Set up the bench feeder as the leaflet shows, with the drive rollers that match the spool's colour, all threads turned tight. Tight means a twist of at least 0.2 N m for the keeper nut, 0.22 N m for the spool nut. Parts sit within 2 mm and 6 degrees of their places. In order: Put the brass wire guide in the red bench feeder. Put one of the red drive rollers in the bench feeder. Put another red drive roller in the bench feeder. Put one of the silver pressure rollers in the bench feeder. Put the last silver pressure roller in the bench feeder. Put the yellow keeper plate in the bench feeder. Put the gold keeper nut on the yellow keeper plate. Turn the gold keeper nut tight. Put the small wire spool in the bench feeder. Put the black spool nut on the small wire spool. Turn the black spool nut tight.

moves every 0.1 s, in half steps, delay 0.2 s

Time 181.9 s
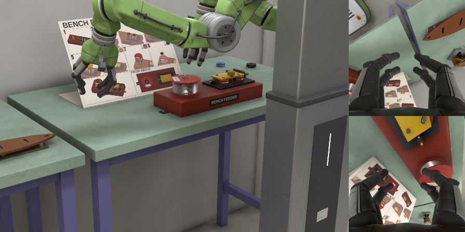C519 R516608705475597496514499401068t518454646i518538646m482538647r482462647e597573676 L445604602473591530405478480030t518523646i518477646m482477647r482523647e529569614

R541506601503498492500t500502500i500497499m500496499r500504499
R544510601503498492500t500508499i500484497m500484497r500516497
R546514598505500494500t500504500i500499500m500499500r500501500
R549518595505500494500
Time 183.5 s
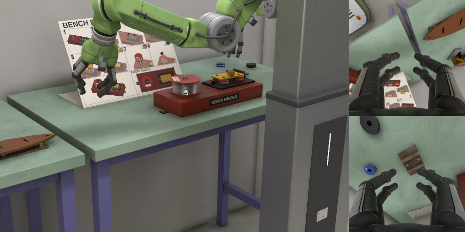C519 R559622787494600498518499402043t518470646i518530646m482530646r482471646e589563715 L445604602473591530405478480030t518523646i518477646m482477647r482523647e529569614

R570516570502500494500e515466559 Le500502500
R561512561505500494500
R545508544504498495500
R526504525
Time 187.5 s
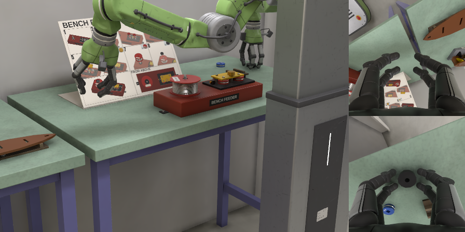C519 R581639810500600500533500406043t518470646i518530646m482530646r482471646e593556737 L445604602472591530405478480030t518523646i518477646m482477647r482523647e529569614

Rt500510500i500489500m500489500r500510500
Rt500507497i500489496m500489496r500511496
Rt500518491i500473487m500473487r500526487
Rt500528484i500460476m500461476r500538477
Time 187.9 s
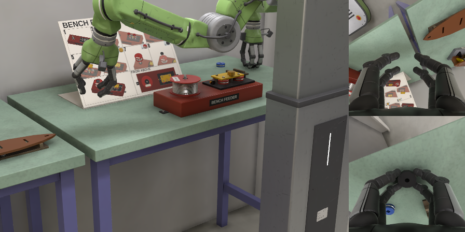C519 R581639810500600500533500406025t518480647i518521647m482521647r482480647e593556737 L445604602472591530405478480030t518523646i518477646m482477647r482523647e529569614

Rt499521490i500469484m500471485r500530484
Rt499516493i500474487m500477489r500527487
Ri500474488
R501490498t498516493
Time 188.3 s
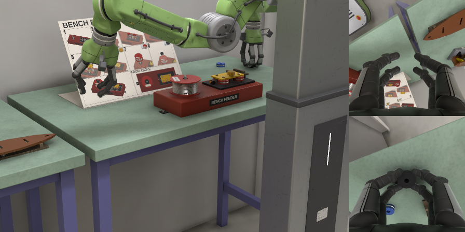C519 R581639810500600500533500406016t520485644i518517645m482515644r482483645e593556737 L445604602472591530405478480030t518523646i518477646m482477647r482523647e529569614

R500480497
R497468490500496500500
R490462477500490500500
R478462456500482500500t498518492i501472486m501475488r501529485
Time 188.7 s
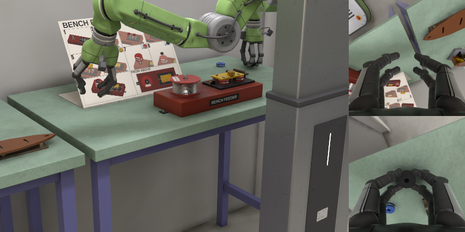C519 R581637810500600500533500406017t520484645i518517645m482516644r482483645e594556736 L445604602472591530405478480030t518523646i518477646m482477647r482523647e529569614

R465472433500472500500t498521490i501468483m501471485r501533482
R458480420498464499500t498524488i501465480m501468482r501536479
R454482418498462499500t498525487i501463478m501466481r501538477
R454482418498462499500i501463478m501466481r501538477
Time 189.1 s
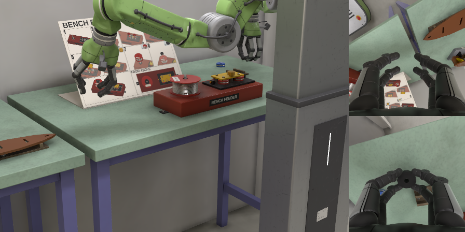C519 R577630802500600501545501411017t520484645i518517645m482516644r482483645e593560726 L445604602472591530405478480030t518523646i518477646m482477647r482523647e529569614

R456482419497462500500i501463478m501466480r501537477
R457482417497462500500
R457482417497462500500
R456482416497462500500i501463479m501466481r501537478
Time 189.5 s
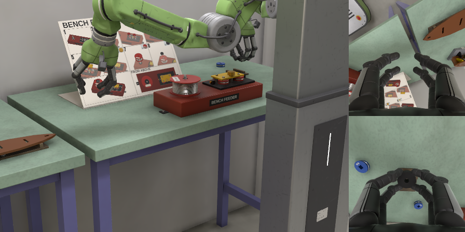C519 R567626785500600501568501427016t520485645i518517645m482516644r482483645e591564711 L445604602473591530405478480030t518523646i518477646m482477647r482523647e529569614

R456482419498462499500i501463478m501466481r501537478
R456484419498462499500i501463478m501466481r501537477
R456484419497462500500i501463478m501466481r501537477
R456482416497462500500t497524487i501463478m501466481r501537477
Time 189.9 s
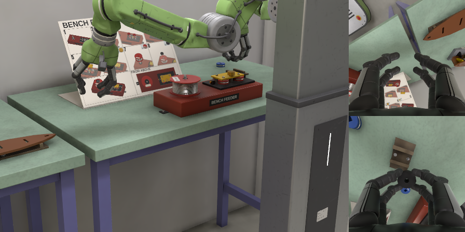C519 R558622768500600501586500448016t520485645i518517645m482516644r482483645e592565698 L445604602473591530405478480030t518523646i518477646m482477647r482523647e529569614

R457482417499462502500i501463478m502466481r501537477
R456482419499462502500i502463478m502466481r502537477
R456482419497462500500i502463478m502466481r502537478
R457482417497464500500i502463478m502466481r502537478e505502474
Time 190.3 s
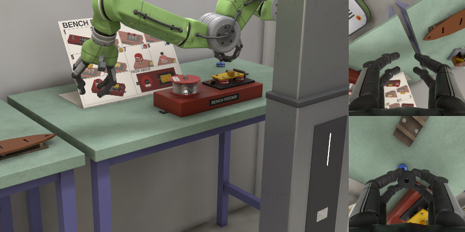C519 R548619751500600501596500474017t520485645i518517645m482516644r482483645e593564688 L445604602473591530405478480030t518523646i518477646m482477647r482523647e529569614

R459482419498464499500i502463478m502466481r502537477e505506476
R458482420498462499500i502463478m502466481r502537477e503506480
R456482419497462500500i502463478m502466481r502537477e500500483
R456482419497462500500i502463478m502466481r502537477e501498486
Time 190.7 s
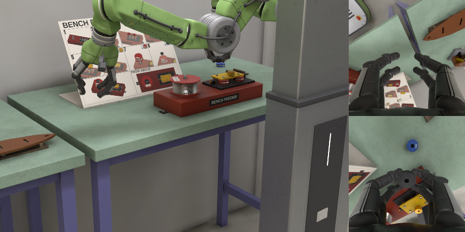C519 R539615733501600501600499501017t520485645i518517645m482516644r482484645e595564681 L445604602473591530405478480030t518523646i518477646m482477647r482523647e529570614

R456482419499462502500i502463478m502466481r502537477
R459484419499462502500i502463478m502466481r502537477e492498491
R459482419497464500500i502463478m502466481r502537477e488498493
R458482420497464500500i502463478m502466481r502537477e482496494
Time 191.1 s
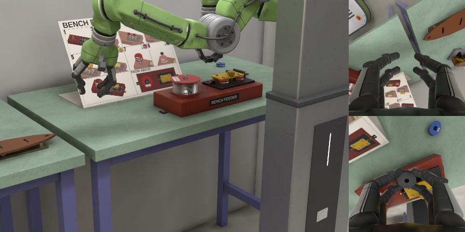C519 R529611716500600501596499528017t520485645i518517645m482516644r482484645e594564678 L445604602473591530405478480030t518523646i518477646m482477647r482523647e529570614

R456484419499462502500i502463478m502466481r502537477
R458488420499462502500i502463478m502466481r502537477
R458490420497464500500i502463478m502466481r502537477
R460496424497466500500i502463478m502466481r502537477
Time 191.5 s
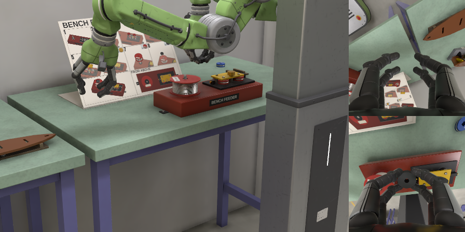C519 R520607699500600501584499554017t520485645i518517645m482516644r482484645e591563676 L445604602473591530405478480030t518523646i518477646m482477647r482523647e529570614

R464502432499468502500i502463477m503466481r502537477
R471504445499474502500i502463477m503466481r502537477
R482504464499482502500i503463478m503466482r503537477
R493504480i503463478m503466481r503537477
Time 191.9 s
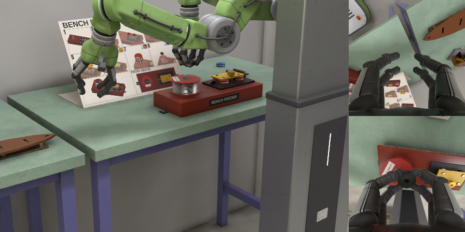C519 R511607683500600501568499573017t520485645i518517645m482516644r482484645e585562674 L445604602473591530405478480030t518523646i518477646m482477647r482523647e529570614

R499502492499496502500t497519490i503470484m503473487r503531483
Rt497516492i503474487m503477490r503526486
Ri503474487m503477490r503527486
Ri503473487m503477489r503527486
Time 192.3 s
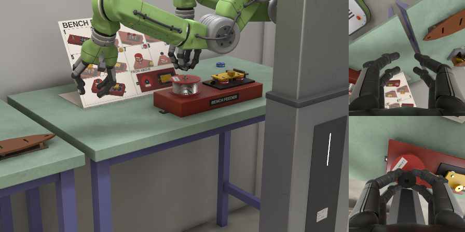C519 R508608678500600500561500579017t520484645i518517645m482516644r482483645e583562673 L445604602473591530405478480030t518523646i518477646m482477647r482523647e529570614

Ri503474487m503477489r503527486
Ri503474487m503477489r503527486
Ri503474487m503476489r503527486
Ri503473487m503476489r503527486
Ri503473487m503476489r503527486
Ri503474487m503476489r503527486
Ri503473487m504476489r503527486
Ri503473487m504476489r503527486
R503500502i503473487m504476489r503527486
R505500504i504473487m504476489r503527486
Ri504473487m504476489r504527486
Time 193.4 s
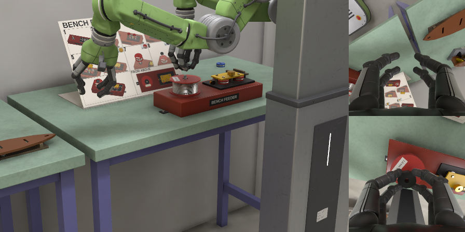C519 R508608678500600500561500579017t519484645i518517645m482517645r482483645e583562674 L445604602473591530405478480030t518523646i518477646m482477647r482523647e529570614

Ri504473487m504476489r504527486
Ri504473487m504476489r504527486
Ri504473487m504476489r504527486
R503508500500502500500i504473487m504476489r504527486
R503518500i504473487m504476489r504527486
R503522500i504473487m504476489r504527486
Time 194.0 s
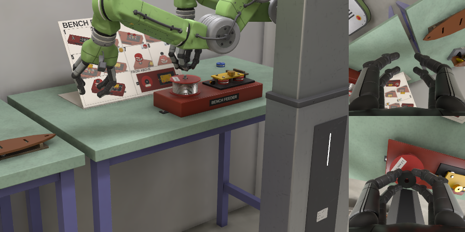C519 R509608678500600500561500579017t519484645i518517645m482517645r482483645e584562674 L445604602473591530405478480030t518523646i518477646m482477647r482523647e529570614

R503520500i504473487m504476490r504527486
R503518500i504473487m504476490r504527486
R503514500i504473487m504476489r504527486
R502508501i504473487m504476489r504527486
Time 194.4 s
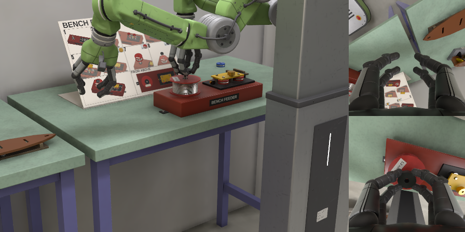C519 R509612678500600500562500579017t519484645i518517645m482517645r482483645e584565674 L445604602473591530405478480030t518523646i518477646m482477647r482523647e529570614

R502502501i504473487m504476489r504527486
Rt498519491i504469484m504472486r504531483
Rt498522489i504466481m504468483r504534480
Rt498519491i504469484m504472486r504531483
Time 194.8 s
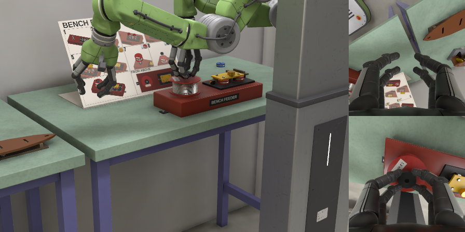C519 R509614678500600500562500579017t519484645i518517645m482516645r482484645e584566674 L445604602473591530405478480030t518523646i518477646m482477647r482523647e529570614

Rt498522489i504466481m504469484r504534480
Rt498525487i504463477m504465480r503537477
Ri504463477m504465480r504537477
R502500501500502500500i504463477m504465480r504537477
R502500501500520500500i504463478m504465481r504537477
R502500501500542500500i504463478m504465481r504537477
R502500501500570500500i504463478m504465481r504537477
R502500501500592500500i504463478m504465481r504537477
R502500501500604500500t498522489i504466481m504469484r504534480
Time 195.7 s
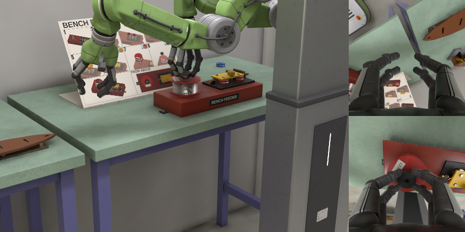C519 R509614678500600500573500568017t519484645i518517645m482516645r482484645e584566674 L445604602473591530405478480030t518523646i518477646m482477647r482523647e529570614

R502500501500606500500t498524487i504463478m504465481r504537477
R502500501500606500500i504463478m504465481r504537477
R502500501500608500500i504463477m504465480r504537476
R502500501501608498500i504463478m504465481r504537477
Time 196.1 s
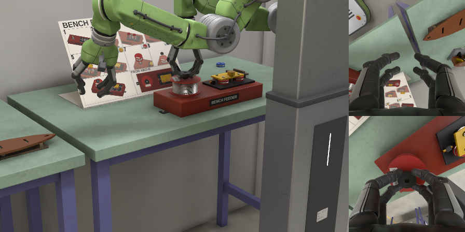C519 R509614678500600500600500503017t519484645i518517645m482516645r482484645e583570674 L445604602473591530405478480030t518523646i518477646m482477647r482523647e529570614

R502500501501606498500i504463477m504465480r504537477
R502500501500606500500i504463477m504465480r504537477e497508500
R502500501500606500500i504463477m504465480r504537477e500500500
R502500501500606500500i504463477m504465480r504537477
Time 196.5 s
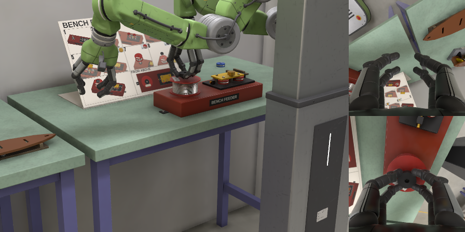C519 R509614678500600500572500431017t519484644i518517645m482516645r482484645e582574674 L445604602473591530405478480030t518523646i518477646m482477647r482523647e529570614

R502500501500606500500i504463477m504465480r504537477e500500500 Le500502500
R502500501500606500500i504463477m504465480r504537477e501496498
R502500501500606500500i504463477m504465480r504537477
R502500501500608500500i504463477m504465480r504537477
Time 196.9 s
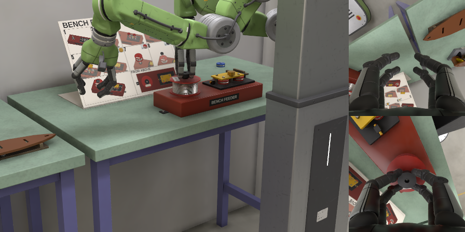C519 R509614678500600500502500400017t519484644i518517645m482516645r482484645e582575674 L445604602473591530405478480030t518523646i518477646m482477647r482523647e529570614

R502500501500608500500i504463477m504465480r504537477
R502500501500606500500i504463477m504465480r504537477
R502500501500606500500i504463477m504465480r504537477
R502500501500606500500i504463477m504465480r504537477
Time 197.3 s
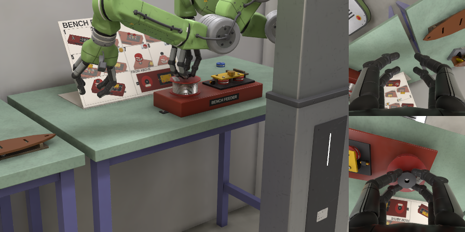C519 R509614678500600500430500429017t519484644i518517645m482516645r482484645e581577674 L445604602473591530405478480030t518523646i518477646m482477647r482523647e528570614

R502500501500606500500i504463477m504465480r504537477
R502500501500606500500i504463477m504466480r504537477
R502500501500606500500i504463477m505466480r504537477
R502500501500606500500t497524488i504463478m505466481r504537477
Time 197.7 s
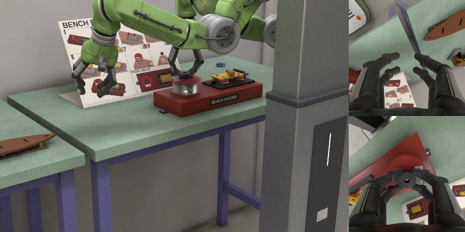C519 R509614678500600500400500499017t519484644i518517645m482516645r482484645e580580674 L445604602473591530405478480030t518523646i518477646m482477647r482523647e528570614

R502500501500600500500i504463478m505466481r504537477
R502500501499564502500i504463478m505466481r504537477
Ri504463478m505466481r504537477e507480498
Ri505463477m505466480r504537477e506478499
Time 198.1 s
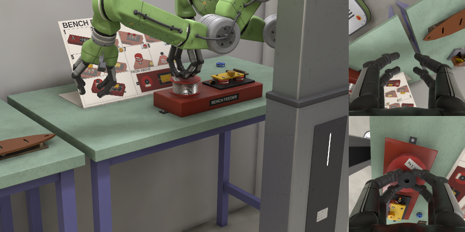C519 R509614678500600500427500569017t519484645i518517645m482516645r482484645e580580674 L445604602473591530405478480030t518523646i518477646m482477647r482523647e528570614

Ri505463477m505466480r505537477e504476501
Ri505463477m505466481r505537477
Ri505463477m505466481r505537477
Rt498519491i503471485m503473487r503529484
Rt499507498i501489496m501490497r501511496
Rt500499500i500500501m500500501r500500501
R502500501500498500500t500499500i500501500m500501500r500499500
Rt500499500i500502500m500502500r500499500
R501502498500492500500t499499499i500502499r500499499
R501500498500484500500t499497500i500503500m500504500r500498500
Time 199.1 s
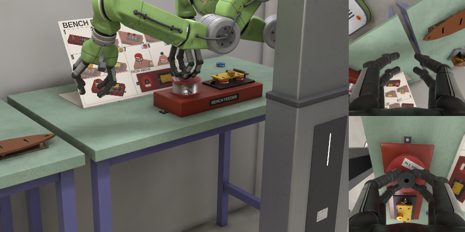C519 R509614678500600500435500576021t520482645i518519646m482517645r482481646e580580674 L445604602473591530405478480030t518523646i518477646m482477647r482523647e528570614

R503500500500468500500t499497500i500503500
R503500500500448500500t500497500i500502500m500503500r500498500
R503498500500422500500t500498500
R502498501500400500500t500500499m500500499r500500499
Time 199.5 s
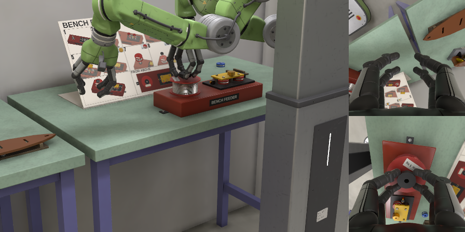C519 R509614678500600500426500567027t519479645i518522645m482521645r482478646e580580674 L445604602473591530405478480030t518523646i518477646m482477647r482523647e528570614

R502498501500392500500t500500501m500501500r500499500
R503500500500390500500t500499501i500502501m500502501r500498501
R503498500499388502500
R503498500499388502500t500498501i500502501m500502501r500498501
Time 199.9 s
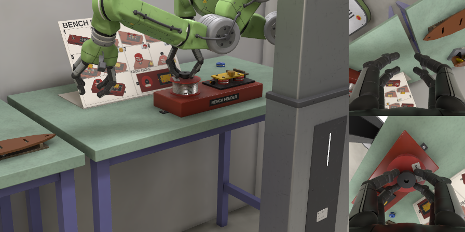C519 R509614678500600500400500506029t519477645i518523645m482522645r482478645e581577674 L445604602473591530405478480030t518523646i518477646m482477647r482523647e528570614

R503498500500390500500i500502501m500502501
R503498500500390500500t499498500r500498500
R503500500500390500500t499499500
R502500501500390500500m500501500r500499500
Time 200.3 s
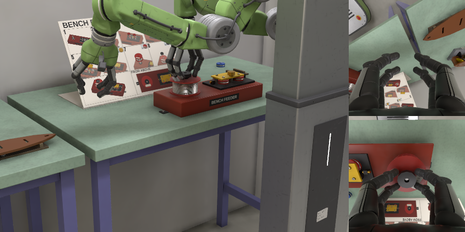C519 R509614678500600500428500431033t519475646i518525646m482525646r482475646e582574674 L445604602473591530405478480030t518523646i518477646m482477647r482523647e528570614

R503498500500388500500
R503498500499388502500
R503498500499390502500
R503498500500390500500
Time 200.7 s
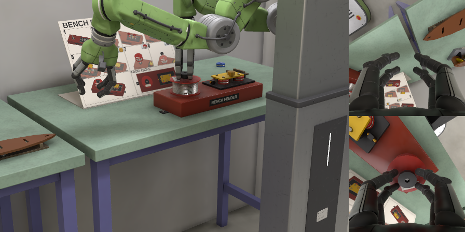C519 R509614678500600500502500400035t518474646i518525647m482526647r482474646e583570674 L445604602473591530405478480030t518523646i518477646m482477647r482523647e528570614

R503498500502390501500
R503498500499388502500
R503500500500388500500
R502498501500390500500
